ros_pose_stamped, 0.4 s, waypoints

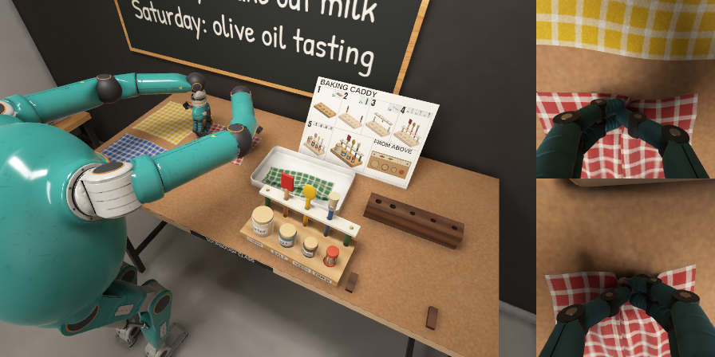R 631 -181 15, 0 0 -100, -100 -5 0, 0, tips 0 -2 140, 12 12 144, -12 12 144. L 628 15 14, 1 0 -100, 100 4 1, 0, tips 0 -2 139, 12 -10 143, -12 -11 144. Base. Camera -160 -757 828, 60 36 -71, 51 -86 0
right_pose: {position: {x: 0.6313, y: -0.1815, z: 0.0149}, orientation: {x: -0.725, y: 0.688, z: -0.001, w: 0.002}}
right_gripper: {position: 0.0000}
right_thumb: {thumb_x: 0.0000, thumb_y: -0.0022, thumb_z: 0.1395}
right_index: {index_x: 0.0115, index_y: 0.0120, index_z: 0.1440}
right_middle: {middle_x: -0.0115, middle_y: 0.0117, middle_z: 0.1443}
left_pose: {position: {x: 0.6275, y: 0.0155, z: 0.0144}, orientation: {x: 0.693, y: 0.721, z: 0.003, w: 0.004}}
left_gripper: {position: 0.0000}
left_thumb: {thumb_x: 0.0000, thumb_y: -0.0025, thumb_z: 0.1389}
left_index: {index_x: 0.0115, index_y: -0.0102, index_z: 0.1431}
left_middle: {middle_x: -0.0115, middle_y: -0.0109, middle_z: 0.1440}
base: {forward: 0.0000, left: 0.0000, turn_left: 0.000}

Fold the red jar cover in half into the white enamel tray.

right_pose: {position: {x: 0.6323, y: -0.1815, z: 0.0149}, orientation: {x: -0.725, y: 0.688, z: -0.001, w: 0.002}}
right_thumb: {thumb_x: 0.0000, thumb_y: 0.0129, thumb_z: 0.1312}
right_index: {index_x: 0.0115, index_y: -0.0055, index_z: 0.1371}
right_middle: {middle_x: -0.0115, middle_y: -0.0062, middle_z: 0.1364}
left_pose: {position: {x: 0.6275, y: 0.0155, z: 0.0153}, orientation: {x: 0.693, y: 0.721, z: 0.003, w: 0.003}}
left_thumb: {thumb_x: 0.0000, thumb_y: -0.0178, thumb_z: 0.1297}
left_index: {index_x: 0.0115, index_y: 0.0043, index_z: 0.1373}
left_middle: {middle_x: -0.0115, middle_y: 0.0062, middle_z: 0.1371}
